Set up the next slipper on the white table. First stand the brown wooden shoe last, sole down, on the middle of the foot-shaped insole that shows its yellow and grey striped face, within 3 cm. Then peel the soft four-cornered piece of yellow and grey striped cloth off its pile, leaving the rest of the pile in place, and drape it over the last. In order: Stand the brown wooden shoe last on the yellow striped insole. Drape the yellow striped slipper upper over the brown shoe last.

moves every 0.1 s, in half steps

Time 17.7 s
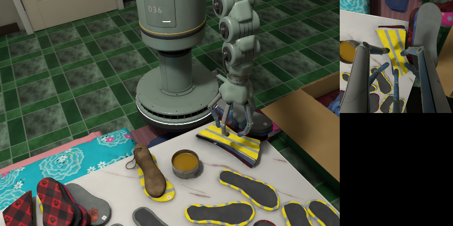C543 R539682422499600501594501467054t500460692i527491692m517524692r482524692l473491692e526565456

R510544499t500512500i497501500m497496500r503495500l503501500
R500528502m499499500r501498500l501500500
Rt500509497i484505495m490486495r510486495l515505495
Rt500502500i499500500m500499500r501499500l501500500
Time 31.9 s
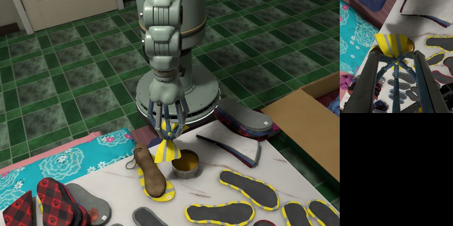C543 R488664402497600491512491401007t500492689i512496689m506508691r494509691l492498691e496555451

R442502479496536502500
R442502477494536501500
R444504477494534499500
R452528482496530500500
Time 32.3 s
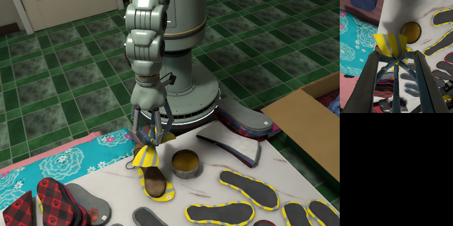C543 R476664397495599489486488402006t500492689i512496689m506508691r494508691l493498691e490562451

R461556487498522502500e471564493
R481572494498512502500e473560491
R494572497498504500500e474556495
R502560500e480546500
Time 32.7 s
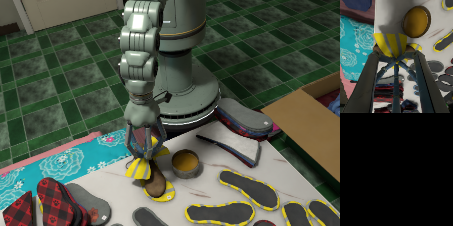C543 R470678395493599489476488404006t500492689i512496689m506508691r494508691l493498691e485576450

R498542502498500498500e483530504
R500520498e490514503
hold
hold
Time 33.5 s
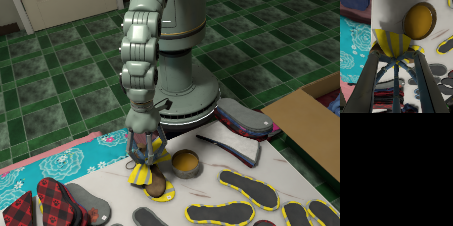C543 R470683395494599488476487404008t500491689i513496689m506508691r494509691l492498691e482580450

R500492500t500463503i531490503m521529501r480528501l464488501
R500490500t500463504i534489503m523531502r478530502l461487503
R500488502t500483501i520494501m513518501r487518501l478493501
R500486502i505498500m503504500r497504500l495498500
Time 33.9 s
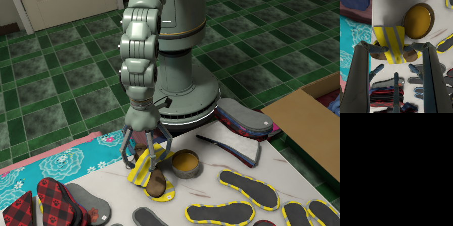C543 R470681395494599488475487404083t500452692i545485691m528539691r472539691l455485691e482577450

R500484500t500501500i499500500
R500472500t500501500
R500456502t500501500l501500500
R501436508t500501500
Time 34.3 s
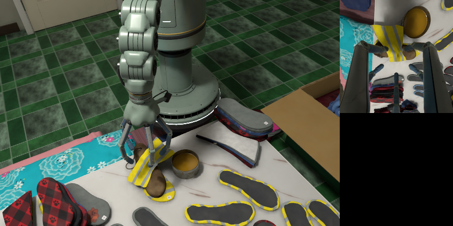C543 R470675396494599488475487404081t500453692i545485691m527538692r473538691l455486692e483569449

R502426518i499500500
R503428541
R505438559e513408528
R510448568
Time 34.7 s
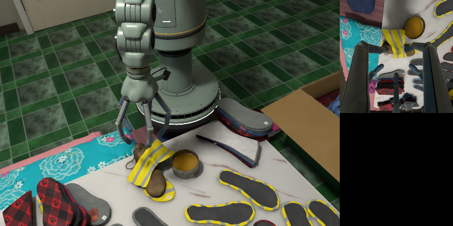C543 R471660403494599488476486404081t500454692i544486691m527538692r473538691l456486691e483548452

R515454564
R505470547
R502488518
hold
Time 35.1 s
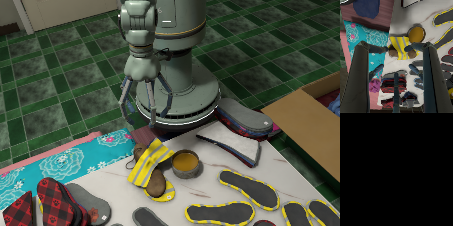C543 R473653413494599488476486404080t500454692i544486691m527538692r473538691l456486691e482537458

hold
hold
hold
R510518497499500506500t500504500i496501500m498497500r502497500l504501500
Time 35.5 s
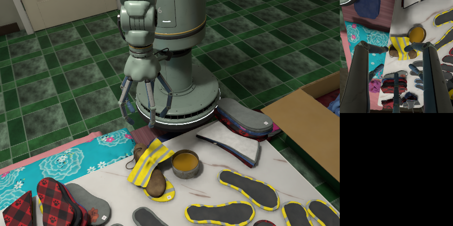C543 R473653413494599489475487404080t500454692i544486691m527538692r473538691l456486691e482537458

R521536494499500512500t500510500i491503500m494492500r506492500l509503500
R529548493500498518500t500512500i489504500m493490500r507490500l511504500
R529552493500498520500t500512500i489504500m493490500r507490500l512504500
R529556493500498518500t500512500i489504500m493490500r507490500l512504500
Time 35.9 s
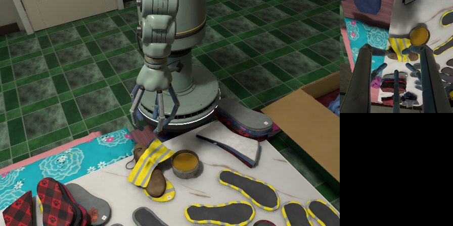C543 R477663412482598489478485404055t500467692i533489691m520527692r480527691l468489692e494546455

R527554493498500516500t500512500i489504500m493490500r507490500l512504500
R519556494499500512500t500512500i489504500m493490500r507490500l512504500
R512558497499498508500t500512500i489504500m493490500r507490500l512504500
R504552500498498504500t500505500i490503500m497495500r503496500l505502500
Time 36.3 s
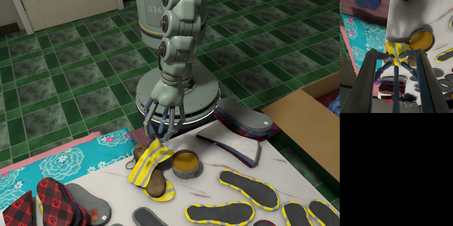C543 R481675411474596489480483404023t500484692i518494692m511515692r489515692l483495692e503559453

R502540500498500502500t500504500i495502500m496495500r503496500l505502500
R500520498t500503499i497501499m497496499r502497499l504501499
Rt500512496i487504494m490487494r510487494l516505494
Rt500503499i496501499m498497499r502497499l504501499
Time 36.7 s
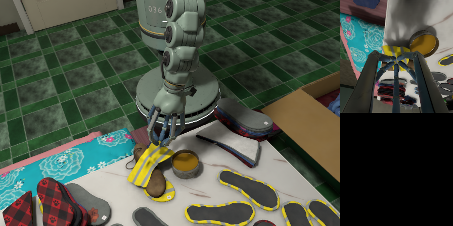C543 R481680410473596488480482404006t500491690i509497690m505507690r494508690l492497690e504564453

Rt500497502i502499502m502503502r499502502l497499502
R500502500m503504502
R500512500t500498501
R498524502
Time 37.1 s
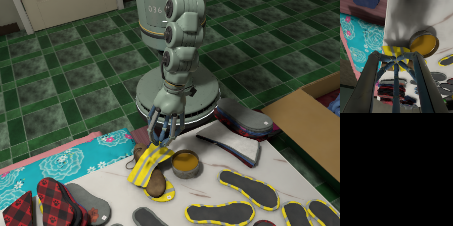C543 R481681410473596488480482404012t500488692i511496692m507510692r493510692l489496692e504565453

R498528502
R500528502
R502526500
R500528500
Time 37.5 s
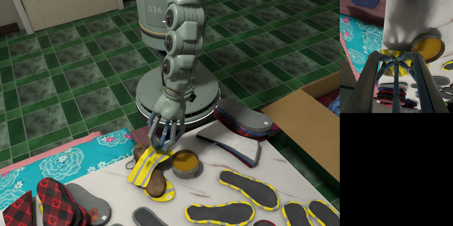C543 R481687411473596488480482404012t500488692i511496692m507510692r493510692l489496692e504571453

R500528500
R500528502
R500526500
R500526500
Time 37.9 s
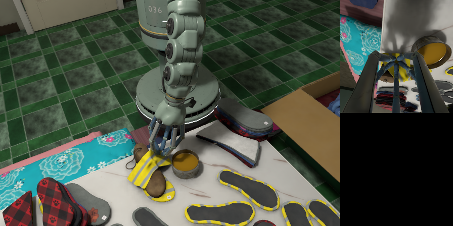C543 R481693411473596488480482404012t500488692i511496692m507510692r493510692l489496692e504577453

R500518502
hold
hold
hold
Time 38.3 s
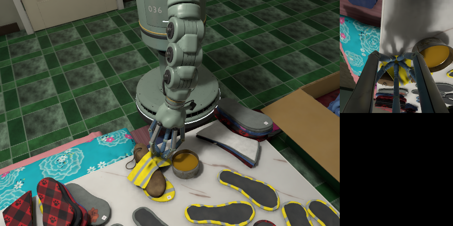C543 R481695411473596488480482404012t500488692i511496692m507510692r493510692l489496692e504579454

R500488500
R500474500
R502458502
R504450500
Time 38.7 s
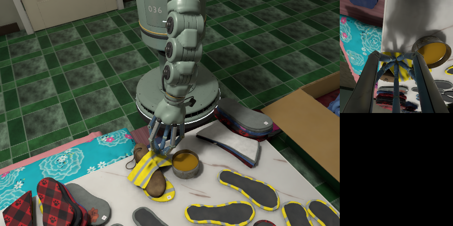C543 R481690412473596488480482404012t500488692i511496692m507510692r493510692l489496692e504573453

R504444498
R500450502
R500466500
R500488500
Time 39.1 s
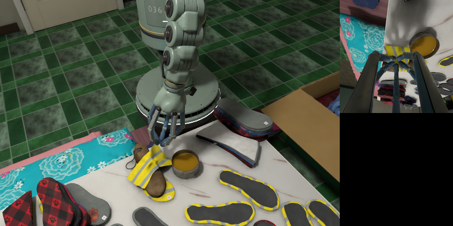C543 R481680411473596487480482404012t500488692i511496692m507510692r493510692l489496692e504563454

hold
hold
R505474513502500496500t500498500i502499500m501501500r499502500l498499500
R509448527503502492500t500493500i507498500m504506500r496506500l492498500
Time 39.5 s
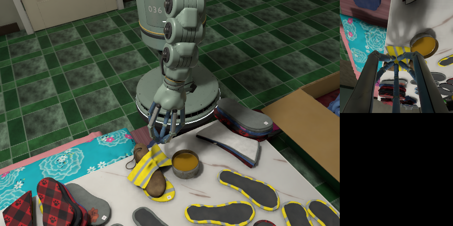C543 R482677413475596488480483404015t500486692i513496692m508511692r492511692l488496692e504561454

R510432535503502490500t500487500i512496500m507510500r492510500l488496500
R512434540505502489500t500484500i515495500m509513500r491513500l485495500
R512432540507502489500t500484500i516495500m510514500r490514500l484495500
R510434535507502489500t500484500i517495500m510514500r490514500l483495500
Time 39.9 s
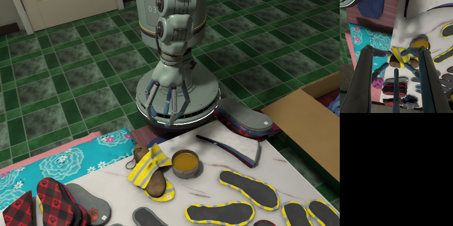C543 R485663421482598491477487404055t500466692i531490692m520527692r481527692l469490692e499544457

R508446533507502491500t500488500i513496500m508511500r492511500l487496500
R505456525505502493500
R504476519
hold
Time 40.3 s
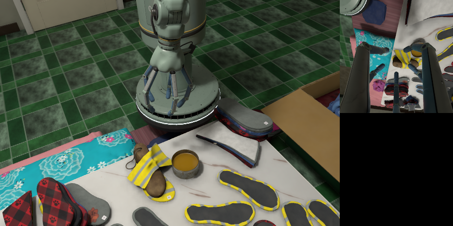C543 R486655426486599493476490403075t500457692i541487692m526535692r474535692l459487692e495534461

hold
hold
hold
hold
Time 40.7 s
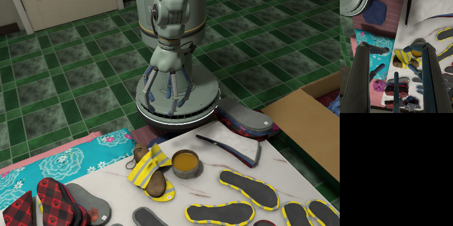C543 R486655426486599493476490403075t500457692i541487692m526535692r474535692l459487692e495534460

hold
hold
hold
hold
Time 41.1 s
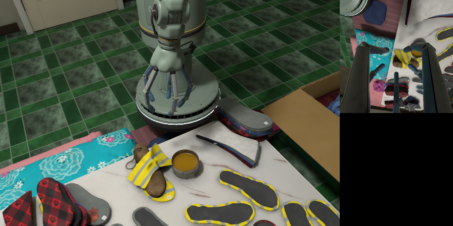C543 R486655426486599493476490403075t500457692i541487692m526535692r474535692l459487692e495534460

done
